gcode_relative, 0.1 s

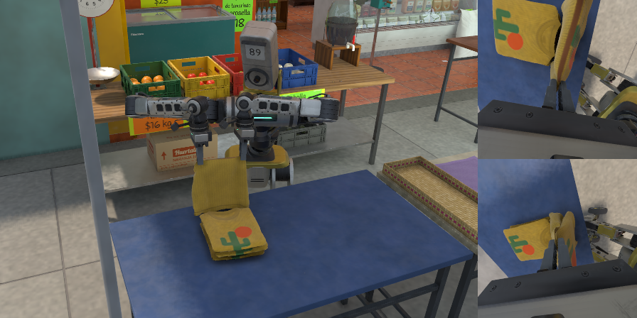R 340 -243 250, 11 2 -99, -97 -22 -11, 5. L 306 -86 250, 12 -3 -99, -97 -22 -11, 6. Base. Camera 1854 -164 1091, -88 4 -48, 3 100 2

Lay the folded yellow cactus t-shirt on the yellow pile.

T1 G91 G1 X8.8 Y2.6 Z-3.8 A0.0 B0.3 C0.0 S0.0
T2 G91 G1 X8.4 Y2.5 Z-3.3 A0.0 B0.0 C0.0 S6.0
